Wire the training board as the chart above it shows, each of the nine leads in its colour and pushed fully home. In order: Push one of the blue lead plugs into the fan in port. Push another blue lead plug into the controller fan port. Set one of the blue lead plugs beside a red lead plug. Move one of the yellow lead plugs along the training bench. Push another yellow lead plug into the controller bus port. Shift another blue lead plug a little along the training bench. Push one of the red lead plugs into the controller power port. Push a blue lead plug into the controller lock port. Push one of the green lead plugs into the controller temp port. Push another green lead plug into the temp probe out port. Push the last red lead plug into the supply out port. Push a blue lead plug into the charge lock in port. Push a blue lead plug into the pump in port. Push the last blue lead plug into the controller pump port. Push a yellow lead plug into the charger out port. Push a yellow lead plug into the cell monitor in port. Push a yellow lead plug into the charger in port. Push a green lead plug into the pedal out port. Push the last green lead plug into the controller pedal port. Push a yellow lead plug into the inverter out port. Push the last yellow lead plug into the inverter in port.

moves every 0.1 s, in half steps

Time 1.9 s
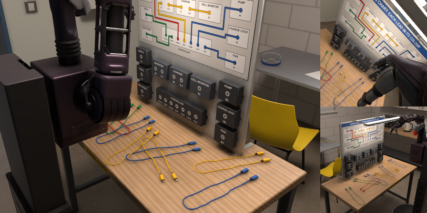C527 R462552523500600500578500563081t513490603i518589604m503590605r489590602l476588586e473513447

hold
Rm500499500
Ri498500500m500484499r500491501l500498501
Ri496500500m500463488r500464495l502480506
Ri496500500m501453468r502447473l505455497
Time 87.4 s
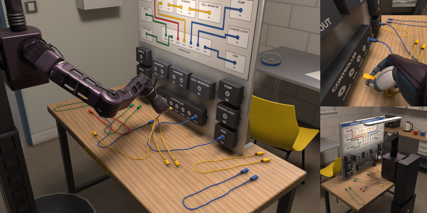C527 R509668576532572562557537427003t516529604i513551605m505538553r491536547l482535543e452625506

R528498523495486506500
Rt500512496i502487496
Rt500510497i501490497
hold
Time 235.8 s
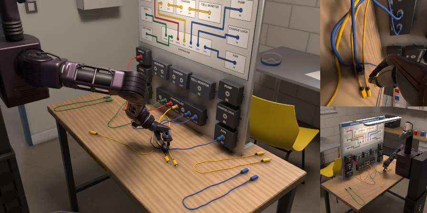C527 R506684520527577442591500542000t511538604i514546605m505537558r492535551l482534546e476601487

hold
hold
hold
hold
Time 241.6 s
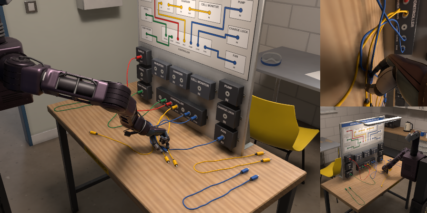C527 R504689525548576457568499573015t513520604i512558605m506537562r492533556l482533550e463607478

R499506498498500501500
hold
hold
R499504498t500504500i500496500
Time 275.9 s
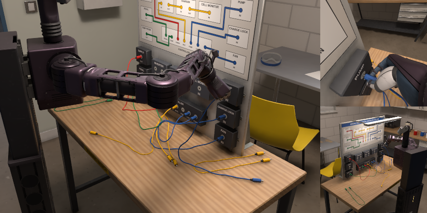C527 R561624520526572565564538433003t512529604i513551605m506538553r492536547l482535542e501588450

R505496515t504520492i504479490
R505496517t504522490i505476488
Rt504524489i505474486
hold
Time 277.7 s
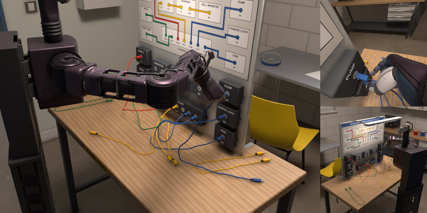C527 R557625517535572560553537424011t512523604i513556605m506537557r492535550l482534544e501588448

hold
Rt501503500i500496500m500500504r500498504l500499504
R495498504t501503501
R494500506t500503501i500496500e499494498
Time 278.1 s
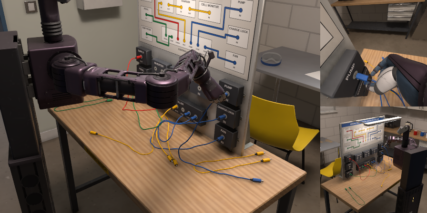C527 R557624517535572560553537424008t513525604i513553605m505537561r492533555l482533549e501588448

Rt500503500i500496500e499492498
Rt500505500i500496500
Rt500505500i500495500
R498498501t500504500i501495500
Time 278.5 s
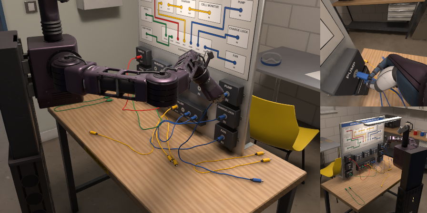C527 R556625518535572560553537424001t513529605i513549606m505537562r492533555l482532550e501587449

R501496502t500505500i501495500
R504494505t500505500i500500499
R507494508t501506498i501493498
R507496510t502512495i502486494m500500497r500500498l501501498
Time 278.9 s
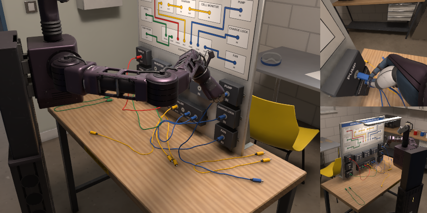C527 R557624518535572560553537424000t511532605i513549606m505537562r492533555l482532550e501586449

R508496512t504516493i504479491
R511498515t504517493r500500497
R509498516m500500497l500500498
Rr500500498
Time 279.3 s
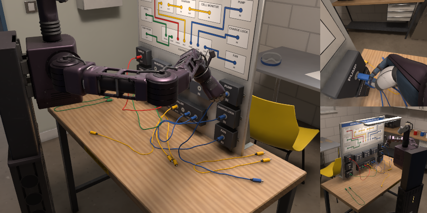C527 R558624518535572559553537424000t511534604i513548606m505537559r492533553l482533548e501586450

Rm500500497r500500498l500500498
hold
Rm500500498r500500498l500501498
hold
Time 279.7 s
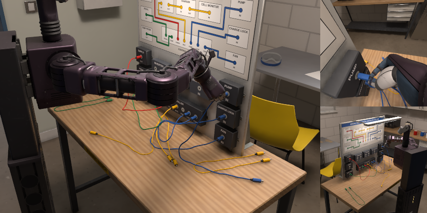C527 R558624518536572559553537423000t511534604i513548606m505537556r492533550l482534545e501586451

Rm500500498r500500498l500501498
hold
R505500511
R507500510m500501498r500501499l500501499
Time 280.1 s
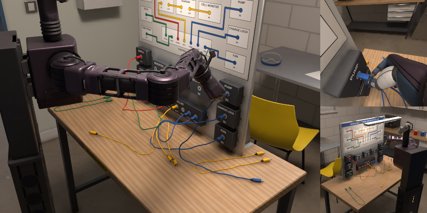C527 R558624519535572560553537424000t512533604i513547606m505537554r492533549l482535544e502586451

R507502508
R507504510
R505504511
R504502513r500501499
hold
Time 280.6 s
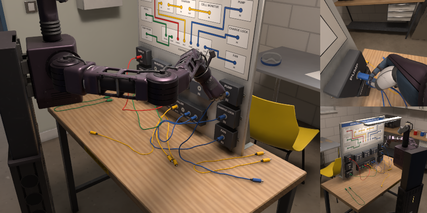C527 R558624519536572560553537424000t512533604i513547606m505538553r492534548l482536543e502587451

R506500513
hold
Rt503516493r499501500
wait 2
R504500507t503514495i503483493m500499501l500499500
R502500506t502503498i501494497m500499504r500499502l500500502
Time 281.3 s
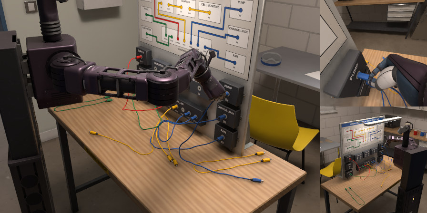C527 R558624519535572560553537424000t512533604i515547606m505538553r491536547l481535543e502587451

R499500504t501491500i499506499m500499507r500499506l501497504
R497498503t500487501i498511500m500499507r500499507l500498504
R482494491t501486501i499512500m500500503r500499505l500499502
R466490477502500499500t500492500i499509500m500500502l500500501
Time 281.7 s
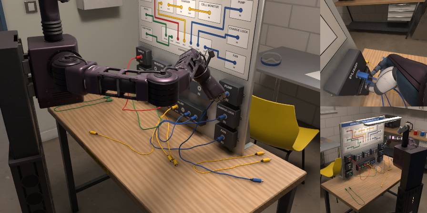C527 R556624518535572560553537424015t513520604i513558605m505537560r491534554l481533547e501586449

R448486460504500501500t500498500i500502500m500500502r500500502l501500501
R435484451508500504500
R429484447508500506500l500500501
R427486447509498508500i500499500l500500501e451430429
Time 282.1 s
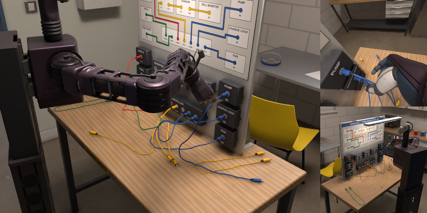C527 R544621508534569563552542426016t513520604i513559605m505536562r491534556l482533548e495585437

R435488453509498508500l500500501
R446488460509500508500l500500501
R465494475
Rl501500501
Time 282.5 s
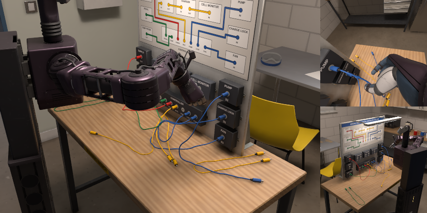C527 R535619501531567567551547428015t513520604i513559605m505536562r491534556l482533549e488578427

hold
hold
hold
B500499500
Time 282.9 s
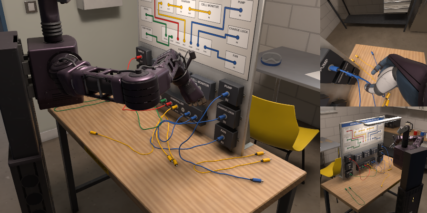C527 R535619502531568567551547428015t513520604i513559605m505536562r491534556l482533550e488578427

B502492500
B506479500
B509466500
B511458500
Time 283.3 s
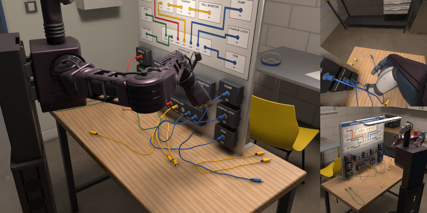C527 R542619494531568566551547428015t513520604i513559605m505536562r491534556l482533550e492578420

B512457500
B510463500
B507474500
hold
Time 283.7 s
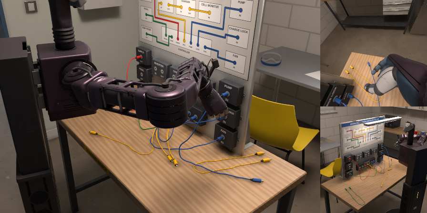C527 R551619481531568567551548428015t513520604i513559605m505536562r491534556l482533550e503578407

hold
R492496507
hold
hold
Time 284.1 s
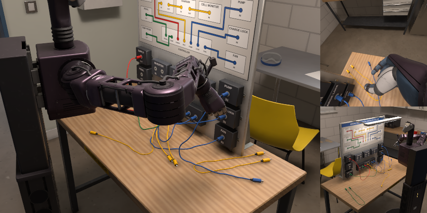C527 R550619482531568567551547428015t513520604i513559605m505536562r491534556l482533550e503578407

hold
hold
hold
R502504499495486504500
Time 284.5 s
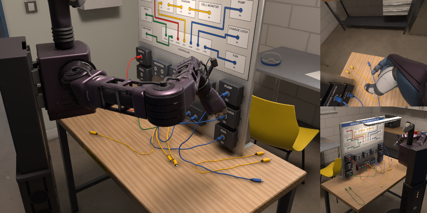C527 R550619482530568567551547428015t513520604i513559605m505536562r491534556l482533550e503578407

R509512495490472507500
R514520491487458510500
R517522493483450512500
R517524493479444513500
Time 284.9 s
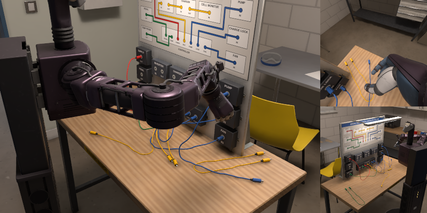C527 R553623480506576565567545441015t513520604i513559605m505536562r491534556l482533550e502579406

R517524495476444512500
R517526495476444510500
R515526495475444508500
R513526496475444506500e518494526
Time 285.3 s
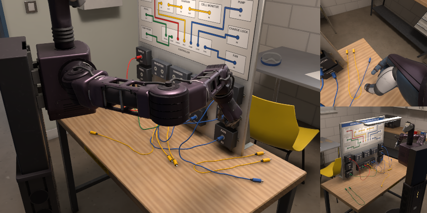C527 R555628479481584551581542460015t513520604i513559605m505536562r491534556l482533550e505579410

R513526496474442504500
R513524496473442502500
R513526496473444500500
R513526496474444498500
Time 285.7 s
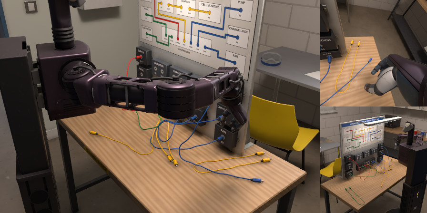C527 R558634476464591521592539490015t513520604i513559605m505536562r491534556l482533550e509579416

R511528496474444496500
R510528497473444494500
R510526497474446491500e514502525
R510526497476446489500e510500520
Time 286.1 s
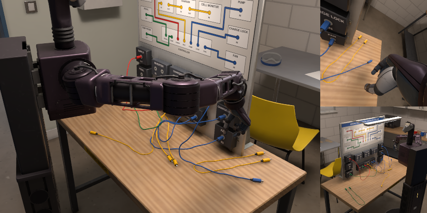C527 R561640475465593490592536518015t513520604i513559605m505536562r491534556l482533550e512580421

R510526497476444489500e507502515
R507528496477444486500e505506509
R506528494478446484500
R505528494478446482500
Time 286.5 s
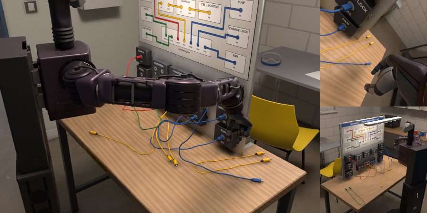C527 R563646472483592466582533546015t513520604i513559605m505536562r491534556l482533550e513580424

R505528494479446481500
R506528494481444479500
R506530492483446478500
R505530490484446476500
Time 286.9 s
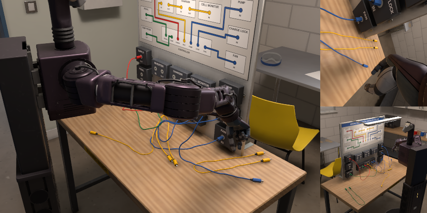C527 R566652471512587452565530570015t513520604i513559605m505536562r491534556l482533550e513583422

R503530491488446474500e488514476
R503530489490444474500e485512471
R508532491492446473500
R523548501498454473500
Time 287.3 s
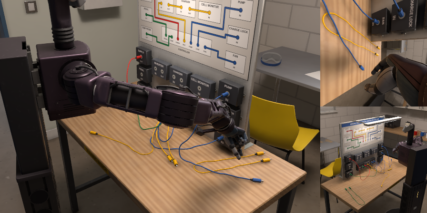C527 R568657469540580456543526586015t513520604i513559605m505536562r491534556l482533550e510586417

R540566515507462475500
R553576530515476481500
R558574538519488486500
R554564538518498492500
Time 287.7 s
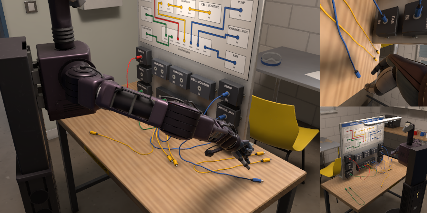C527 R580672475558576472529513595015t513520604i513559605m505536562r491534556l482533550e512596421

R541548529513500496500
R522526518510500497500
hold
hold
